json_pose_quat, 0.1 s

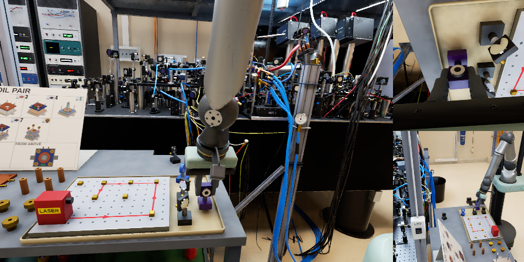R 275 -357 58, 1 -29 -96, 100 3 0, 27. Camera 357 80 334, -12 -96 -27, -99 11 4
{"arm": {"position": [0.275, -0.357, 0.058], "rotation": [0.107, 0.689, 0.710, -0.102], "gripper": 0.027}}

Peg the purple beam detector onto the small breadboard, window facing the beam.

{"arm": {"position": [0.277, -0.357, 0.076], "rotation": [0.112, 0.647, 0.748, -0.096], "gripper": 0.000}}
